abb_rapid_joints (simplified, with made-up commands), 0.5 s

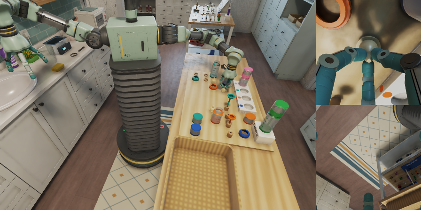R joints 6 118 10 107 -99 118 70, 321 -468 393, 0 0 -100, 0 100 0, 142, tips 0 -82 147, 71 41 147, -71 41 147. L joints 114 125 -118 108 -138 104 83, 138 624 57, 0 0 -100, -63 77 0, 7, tips 0 13 146, 10 -6 145, -10 -6 145. Torso joints 431. Base. Camera 1047 31 780, -73 8 -68, 12 99 0
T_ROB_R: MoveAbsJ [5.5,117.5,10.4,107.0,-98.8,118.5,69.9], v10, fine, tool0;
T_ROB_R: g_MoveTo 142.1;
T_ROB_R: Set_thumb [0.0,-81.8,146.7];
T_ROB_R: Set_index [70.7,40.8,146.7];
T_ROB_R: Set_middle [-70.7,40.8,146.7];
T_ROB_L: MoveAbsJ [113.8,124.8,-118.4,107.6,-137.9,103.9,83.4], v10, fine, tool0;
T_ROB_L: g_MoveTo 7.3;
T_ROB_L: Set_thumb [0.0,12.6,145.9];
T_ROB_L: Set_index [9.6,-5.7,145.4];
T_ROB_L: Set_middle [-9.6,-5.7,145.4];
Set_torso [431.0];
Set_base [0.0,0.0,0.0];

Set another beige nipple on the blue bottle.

T_ROB_L: MoveAbsJ [101.7,123.5,-94.8,110.7,-134.9,119.4,76.0], v200, fine, tool0;
T_ROB_L: g_MoveTo 0.0;
T_ROB_L: Set_thumb [0.0,5.8,142.7];
T_ROB_L: Set_index [1.6,-1.0,140.9];
T_ROB_L: Set_middle [-1.5,-0.6,140.8];
